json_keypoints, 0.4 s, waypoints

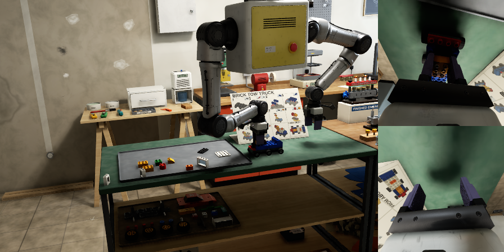R 140 -400 922, 0 0 -100, -98 19 0, 77. L 161 -68 889, 0 0 -100, 98 -19 0, 31. Camera -1247 892 1436, 89 -37 -26, -40 -92 -6
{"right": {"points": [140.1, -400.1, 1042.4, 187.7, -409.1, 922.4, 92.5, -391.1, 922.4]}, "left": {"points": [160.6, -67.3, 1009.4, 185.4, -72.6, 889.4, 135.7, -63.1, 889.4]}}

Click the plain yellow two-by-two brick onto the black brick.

{"right": {"points": [140.2, -400.2, 1042.3, 187.8, -409.2, 922.3, 92.6, -391.2, 922.3]}, "left": {"points": [160.6, -67.3, 1008.4, 192.7, -73.8, 888.5, 128.4, -61.5, 888.4]}}
